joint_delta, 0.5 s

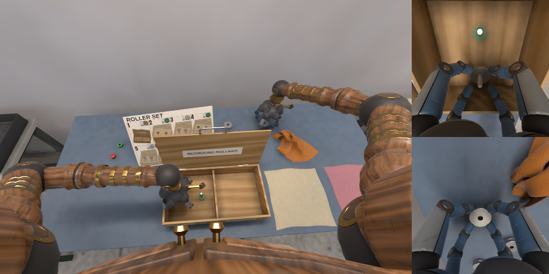R joints 48 73 -117 69 82 -59 -108, 725 -413 21, 0 0 -100, -71 71 0, 48, tips 0 -33 179, 33 1 179, -1 34 179, -34 0 179. L joints 56 56 -135 134 -144 88 -41, 306 104 68, 0 0 -100, -71 -71 0, 57, tips 0 38 179, 39 1 180, 1 -39 178, -39 1 180. Torso joints 495. Base. Camera 105 -8 924, 51 -3 -86, -7 -100 0

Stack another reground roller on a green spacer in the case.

R515520510535501482512485t500513495i481498492m501482492r517500492 L500513519530520517509507i500500500m495494502r498499500 B500500500
